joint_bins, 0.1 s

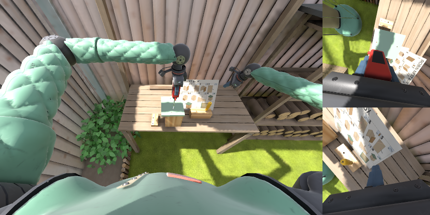R joints 59 71 -71 97 83 -55 -41, 803 -517 1064, 36 24 -90, 86 -45 22, 0. L joints 89 23 -92 116 88 -87 3, 606 -92 1203, 0 -3 -100, 100 0 0, 42. Torso joints 891. Base. Head 0 52. Camera 140 -7 1642, 61 0 -79, 0 -100 0

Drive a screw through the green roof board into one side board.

128 128 128 128 128 128 128 0 128 128 128 128 127 128 128 76 128 128 128 128 128 128
